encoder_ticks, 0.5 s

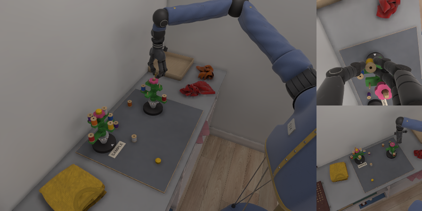R joints 125 54 -128 91 -81 20 -23, 779 -529 230, 0 1 -100, -81 58 1, 16, tips 0 -19 176, 15 19 178, -15 19 177. Torso joints 625. Base. Camera 595 651 987, 10 -75 -65, -98 -17 4
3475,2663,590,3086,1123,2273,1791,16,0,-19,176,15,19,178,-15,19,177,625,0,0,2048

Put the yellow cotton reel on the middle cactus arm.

3503,2660,556,3148,1148,2281,1792,2,0,-10,173,15,11,175,-15,11,175,625,0,0,2048
